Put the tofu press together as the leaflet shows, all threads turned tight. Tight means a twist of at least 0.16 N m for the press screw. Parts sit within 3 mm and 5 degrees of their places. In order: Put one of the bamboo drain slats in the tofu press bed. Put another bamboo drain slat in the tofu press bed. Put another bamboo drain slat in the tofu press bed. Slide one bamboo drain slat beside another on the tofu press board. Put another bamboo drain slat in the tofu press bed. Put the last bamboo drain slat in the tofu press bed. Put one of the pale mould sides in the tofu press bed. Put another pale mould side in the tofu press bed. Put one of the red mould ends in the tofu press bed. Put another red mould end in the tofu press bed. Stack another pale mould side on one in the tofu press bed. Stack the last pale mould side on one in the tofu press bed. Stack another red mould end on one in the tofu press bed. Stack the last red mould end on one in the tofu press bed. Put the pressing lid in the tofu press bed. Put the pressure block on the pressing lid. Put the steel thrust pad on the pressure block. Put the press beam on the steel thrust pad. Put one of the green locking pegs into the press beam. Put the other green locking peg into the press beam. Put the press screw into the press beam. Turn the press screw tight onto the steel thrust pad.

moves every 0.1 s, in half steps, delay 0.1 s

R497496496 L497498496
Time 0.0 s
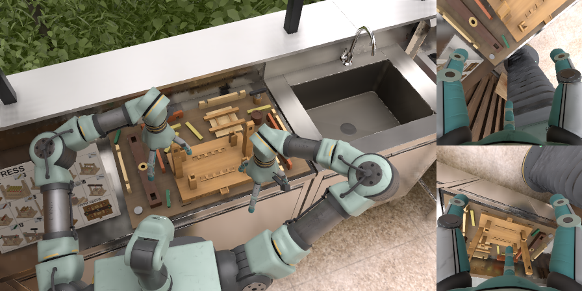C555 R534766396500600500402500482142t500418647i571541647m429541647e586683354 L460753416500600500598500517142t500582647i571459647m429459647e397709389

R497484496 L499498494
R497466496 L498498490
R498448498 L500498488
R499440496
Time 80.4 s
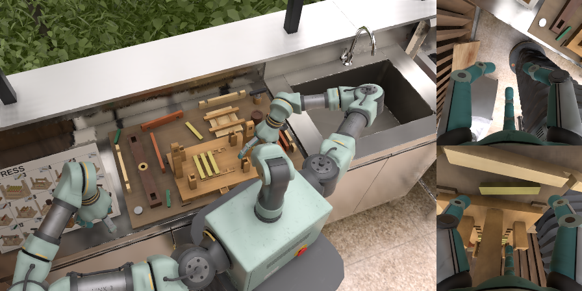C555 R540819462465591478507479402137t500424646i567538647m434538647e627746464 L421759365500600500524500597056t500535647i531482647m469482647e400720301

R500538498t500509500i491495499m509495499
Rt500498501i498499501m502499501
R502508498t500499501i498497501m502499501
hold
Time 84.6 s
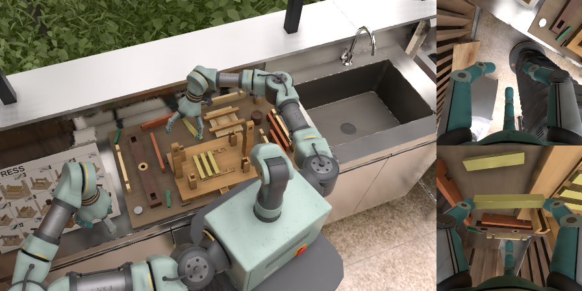C555 R466811486469593479507480402118t500431646i560535647m446532648e551748477 L420759365500600500523500597056t500535647i531482647m469482647e400720301

R471580523
R488550510
R499524504
R502506500502500500500
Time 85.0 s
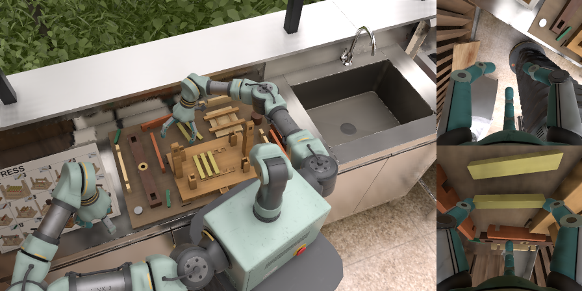C555 R461822489469593479506480402118t500431646i560535647m446532648e544754474 L420759365500600500523500597056t500535647i531482647m469482647e400720301

hold
hold
hold
hold
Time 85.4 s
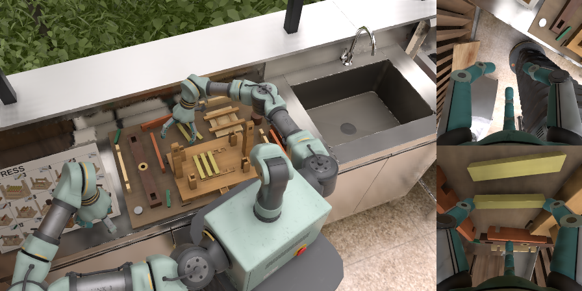C555 R461822490469593480506481402118t500431646i560535647m446532648e544754474 L420759365500600500523500597056t500535647i531482647m469482647e400720301

hold
hold
hold
R504496499
R506496499
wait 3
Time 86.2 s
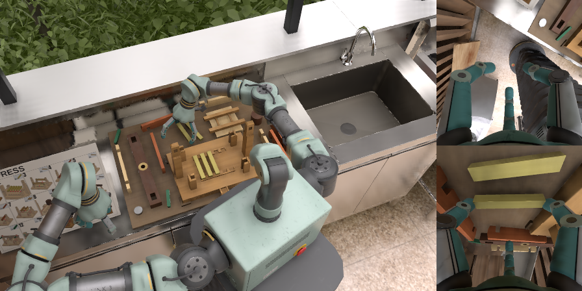C555 R462822490469593480506481402118t500431646i560535647m446532648e545754474 L420759365500600500524500597056t500535647i531482647m469482647e400720301

hold
R503498496498500502500
R503500496494500501500
R503502496490500500500
R503502496490498498500
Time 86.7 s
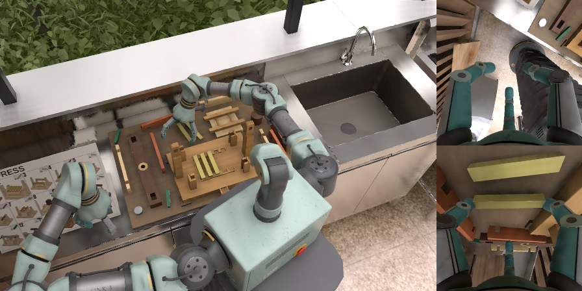C555 R462822490468592479506480402118t500431646i560535647m446532648e544754474 L420759365500600500524500597056t500535647i531482647m469482647e400720301

R503506496492498498500
R503510496
R502510498496500499500
R500506502
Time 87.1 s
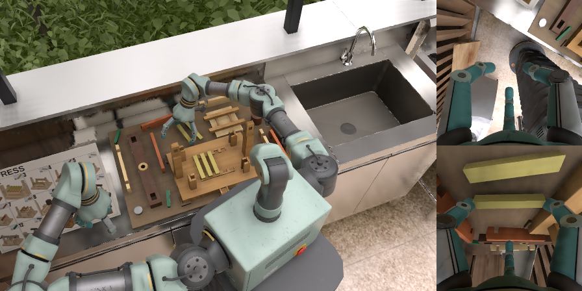C555 R462823489469592475507476403118t500431646i560535647m446532648e542756473 L420759365500600500523500597056t500535647i531482647m469482647e400720301

R500502502500500500500
R502502500504500503500
hold
R505502497505500503500
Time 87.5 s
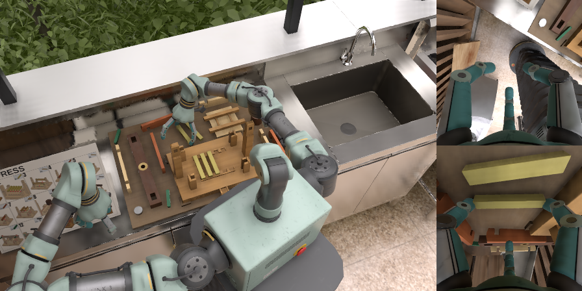C555 R461825490469592475507476403118t500431646i560535647m446532648e542756473 L420759365500600500523500597056t500535647i531482647m469482647e400720301

R504500499505500503500
R505502497505500503500
hold
hold
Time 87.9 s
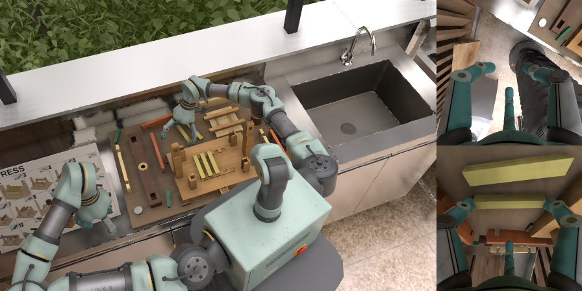C555 R461825490468592477508478403118t500431646i560535647m446532648e544757473 L420759365500600500524500597056t500535647i531482647m469482647e400720301

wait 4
Rt500503501i497496501
Rt500501500i499499500
Rt500499500i501500500m499500500
Rt500498500i502501500m498501500
Rt500497500i503502500m496502500
Rt500496500i504502500m495503500
Rt500494500i505502500m491505500
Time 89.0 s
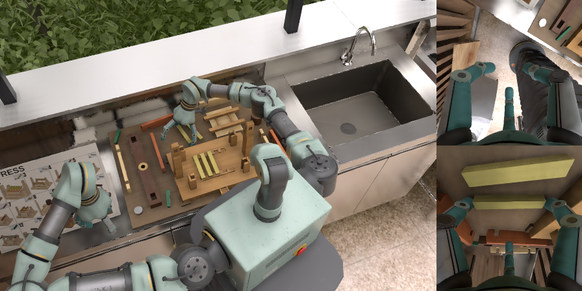C555 R461825489467592477508479403126t500427646i563537647m442533648e544757473 L420759365500600500523500597056t500535647i531482647m469482647e400720301

Rt500496500i503501500m492504499
Rm494503499
hold
Rt500501500
hold
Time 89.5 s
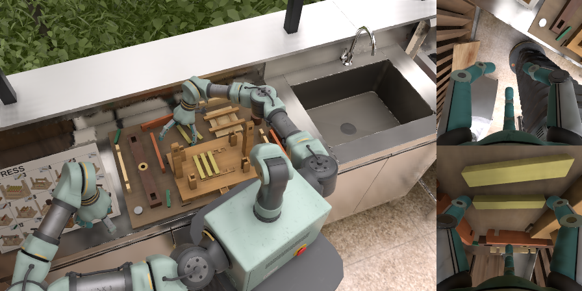C555 R461825489467592477507479403137t500423646i566538646m434538647e544757473 L420759365500600500524500597056t500535647i531482647m469482647e400720301

R502494498
R502486498
R502476498t500505500i496498500m503499499
R504464499500504498500t500513500i489494500m510495499
R508456500501508496500m510495500
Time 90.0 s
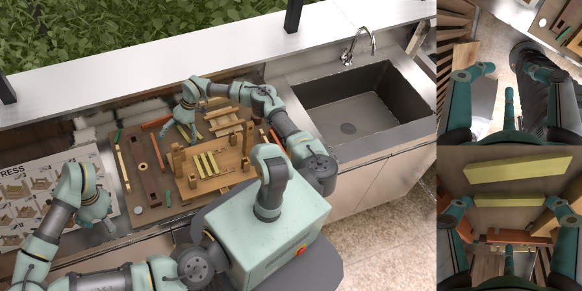C555 R461823489467592478507479403127t500429646i562536647m438536647e544755474 L420759365500600500523500597056t500535647i531482647m469482647e400720301

R516458503502520492500t500509500i490494500m510494500
R521462506502530488500t500505500i490494500m511493500
R527470509501538484500t500504500i490494500m510494500
R528474512502544480500t500505500i490494500m511494500
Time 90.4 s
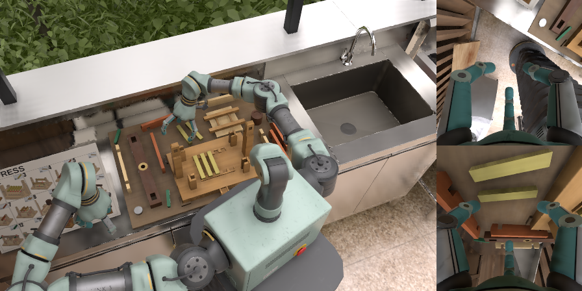C555 R463817490470594482494480402100t500439646i549529647m451528646e547751475 L420759365500600500523500597056t500535647i531482647m469482647e400720301

R528478512502546480500t500507500i490494500m511494500
R528484512502546478500t500508500i490494500m511494500
R527490509502546480500t500509500i490494500m510494500
R528498512502546478500t500509500i490494500m510494500
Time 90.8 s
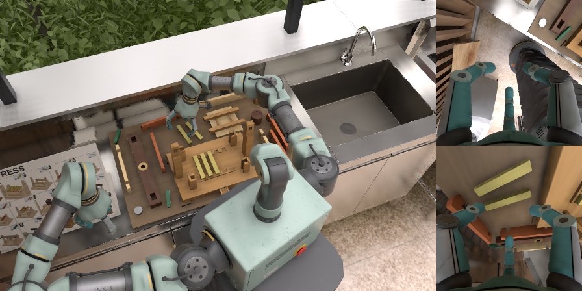C555 R468815493477597490468483407077t500448646i538522647m463522647e548746476 L420759365500600500523500597056t500535647i531482647m469482647e400720301

R529504510502546480500t500509500i490494500m510494500
R528512512502546480500t500512500i490494500m510494500
R528520512504544480500t500512500i496497500m504497500
R528526512504544478500t500512500i496497500m504497500
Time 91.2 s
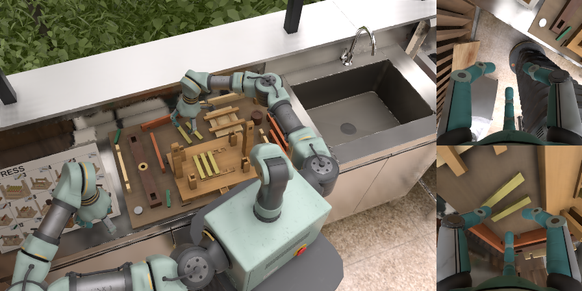C555 R472817495486599496445488418051t500461646i527516647m474515647e547745476 L420759365500600500523500597056t500535647i531482647m469482647e400720301

R528530512504544478500t500512500i496498500m503498500
R526532511502544480500t500505499i490495497m510495497
R522530511501538484500t500502500i498499500m502499500
R519524508501530486500t500505499i493496498m507496498
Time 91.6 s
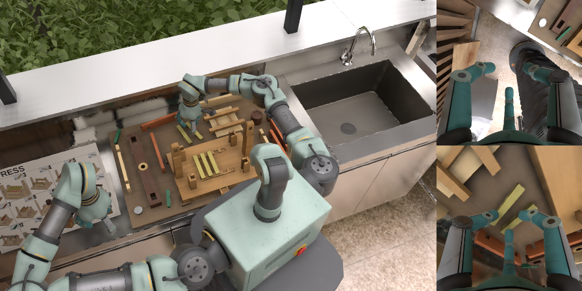C555 R476822497496600499427497432036t500470646i521512645m480512645e543746475 L420759365500600500523500597056t500535647i531482647m469482647e400720301

R513514505502520492500t500514496i486492494m514492494
Rt500501500i499500500m499500500
R506500499t500497501i507504502m493504502
hold
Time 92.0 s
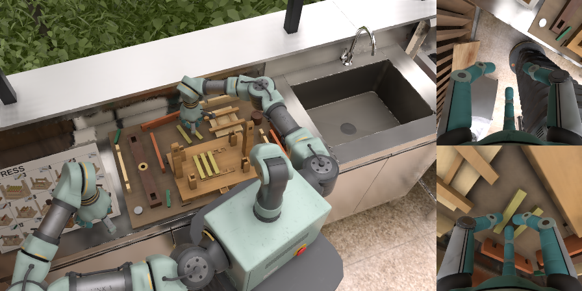C555 R477824498500600500421500439028t500475645i517510645m482510644e542747474 L420759365500600500523500597056t500535647i531482647m469482647e400720301

hold
hold
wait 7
R502506498500498500500
R503516496t500503500i497498500m503499500
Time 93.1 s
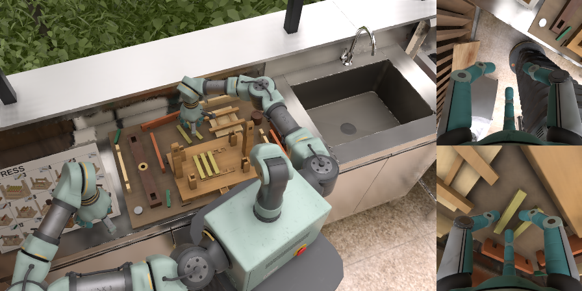C555 R477824498500600500421500439039t500473646i524514646m477513646e542747474 L420759365500600500523500597056t500535647i531482647m469482647e400720301

R503526496t500511500i490494500m510495500
R503526496
R502520498t500501500i499499500m501499500
Rt500503499i495497498m505497498
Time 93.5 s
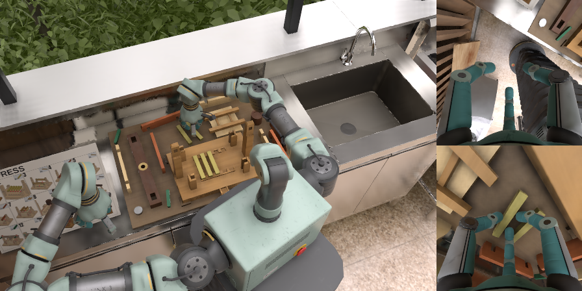C555 R477827497500600500421500438023t500481646i517510647m483510647e541749474 L420759365500600500523500597056t500535647i531482647m469482647e400720301

Rt500506497i494496496m506495496
Rt500508497i492495496m508495496
Rt500508497i493495497m507495497
Ri494495497m506495497
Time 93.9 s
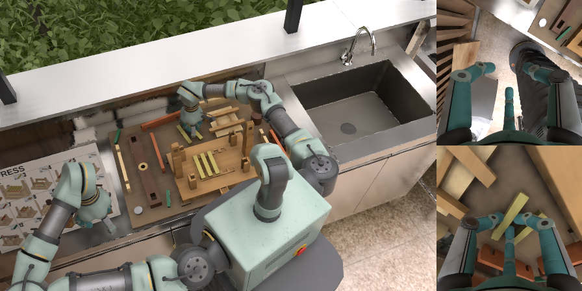C555 R477829497500600500421500438017t500481646i512509644m488509644e541750474 L420759365500600500523500597056t500535647i531482647m469482647e400720301

Rt500508497
Ri497495498m503495498
R504494499
R504478499
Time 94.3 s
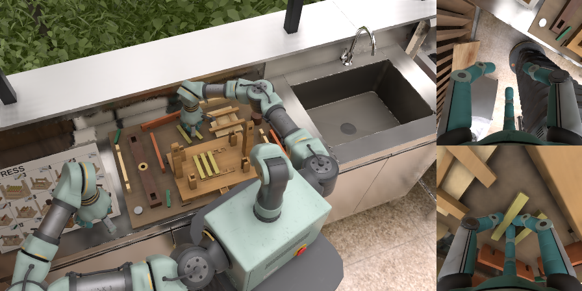C555 R477829497500600500421500438014t500481646i510509644m490509644e541750474 L420759365500600500524500597056t500535647i531482647m469482647e400720301

R504456499i496495498m504495498
R507426495
R513404486500502498500
R534404460501508496500
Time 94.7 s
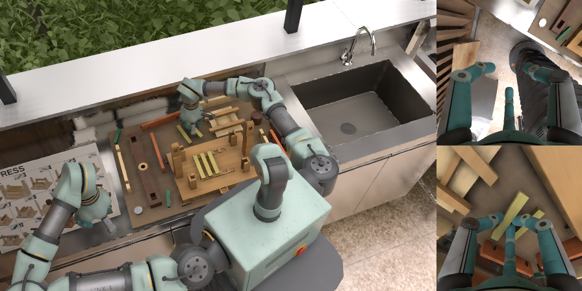C555 R477822497500600500421500438014t500481646i509508644m491508644e543745475 L420759365500600500523500597056t500535647i531482647m469482647e400720301

R561418431501516494500
R584442407504522493500e583450523
R597462391504526493500e588458520
R602486386504526493500e577478515
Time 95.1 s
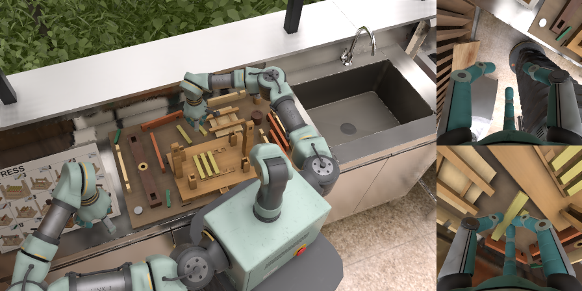C555 R485810488503600502417503445013t500481646i509508644m491508644e555736478 L420759365500600500523500597056t500535647i531482647m469482647e400720301

R603506384504528493500
R600528387502526490500
R595540392502526492500
R581542408502522492500
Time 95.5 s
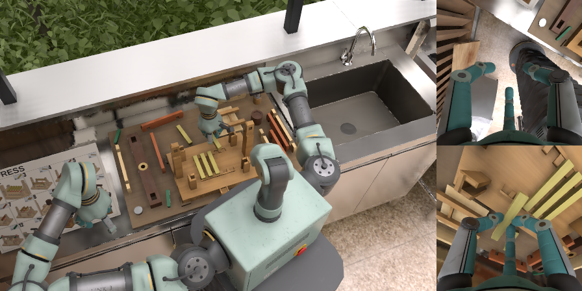C555 R499810472506600503411507456013t500481646i509508644m491508644e563735480 L420759365500600500523500597056t500535647i531482647m469482647e400720301

R566536425501518494500
R542522453
hold
hold
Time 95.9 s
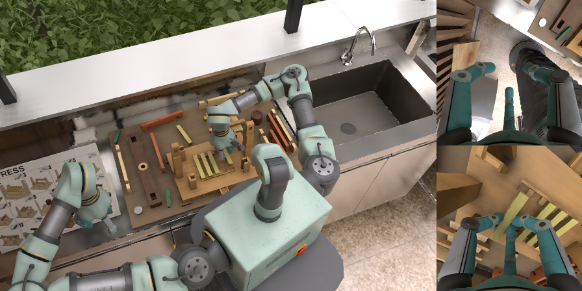C555 R510817460510599503407511465013t500481646i509508644m491508644e568740480 L420759365500600500523500597056t500535647i531482647m469482647e400720301

hold
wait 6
R502500500
hold
hold
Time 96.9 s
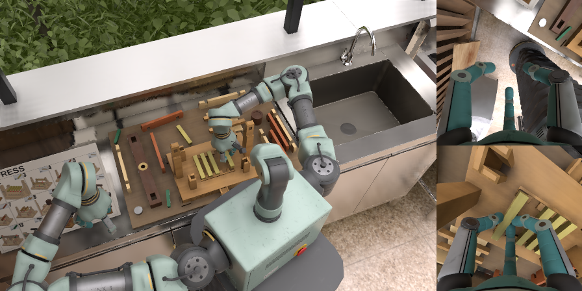C555 R511817459510599503407511466013t500481646i509508644m491508644e569740480 L420759365500600500524500597056t500535647i531482647m469482647e400720301

R502498498
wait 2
R503500496498500502500
R503504496495500503500
R503506495493500505500
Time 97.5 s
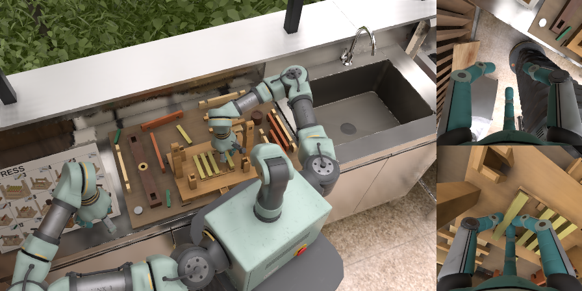C555 R511818459510599502407510466013t500481646i509508644m491508644e569741480 L420759365500600500523500597056t500535647i531482647m469482647e400720301

R503508496493500505500
R502510498
R502512500
R500508502
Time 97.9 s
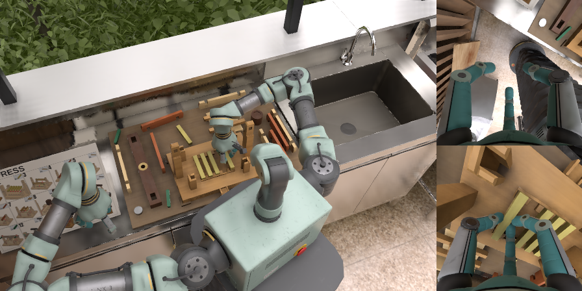C555 R511819458508600499406507465013t500481646i509508644m491508644e570743480 L420759365500600500523500597056t500535647i531482647m469482647e400720301

R499506504
R500502502502500500500
R502502500504500501500
hold
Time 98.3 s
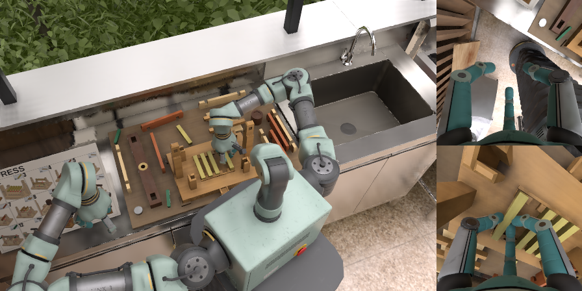C555 R510820459508600500406507465013t500481646i509508644m491508644e570743480 L420759365500600500523500597056t500535647i531482647m469482647e400720301

R502502498504500503500
R502502498504500503500
R502502498505500503500
hold
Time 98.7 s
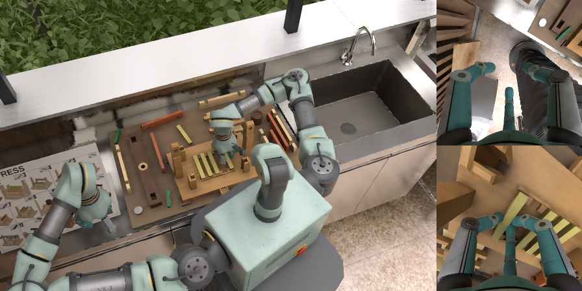C555 R510821459507600502406507466013t500481646i509508644m491508644e570744480 L420759365500600500523500597056t500535647i531482647m469482647e400720301

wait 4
Rt500504498i499498499m501498499
Rt500499500i499500500m501500500
Rt500498500i501501500m499501500
Rt500498500i503501500m497501500
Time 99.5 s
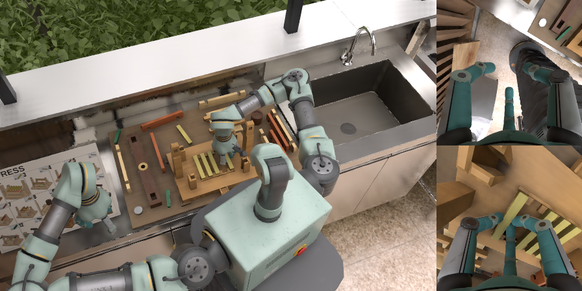C555 R510821459507600503406507466015t500479647i509509644m492509644e570744480 L420759365500600500523500597056t500535647i531482647m469482647e400720301

Rt500497500i504502500m496502500
Rt500494500i509504501m491504501
Rt500496500i510503502m490503502
Ri509502502m491502502
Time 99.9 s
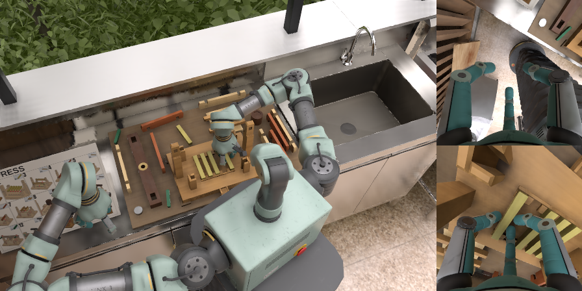C555 R510821459507600503406507466025t500474647i514511644m486512644e570744480 L420759365500600500524500597056t500535647i531482647m469482647e400720301

Ri506501502m494501502
Rm496501501
R502492498i502501501
R502482498
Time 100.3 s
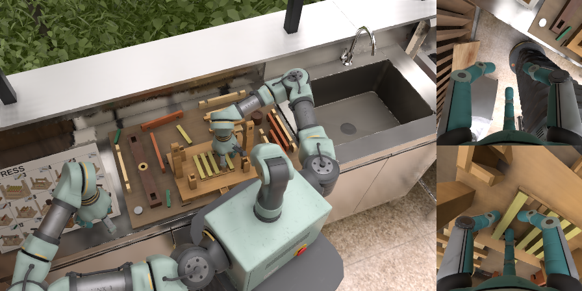C555 R510821459507600503406507466036t500474647i522513646m478513646e570744480 L420759365500600500524500597056t500535647i531482647m469482647e400720301

R493468503t500494500i506503500m494503500
R478456508500498498500i506503500
R449452520501494496500t500493500i507504500m493504500
R413452536504490493500t500492500i508504500m493504500
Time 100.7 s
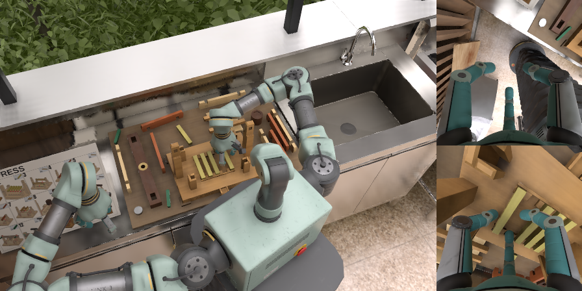C555 R509817459507600503406508465046t500468647i526515647m473515646e570742480 L421759365500600500523500597056t500535647i531482647m469482647e400720301

R387460553504486493500i506504500m494503500
R374468569504484491500t500490500i509505500m491505500
R381482586504484491500t500494500i505503500m494503500
R397498606504482491500t500489500i510506500m490506500
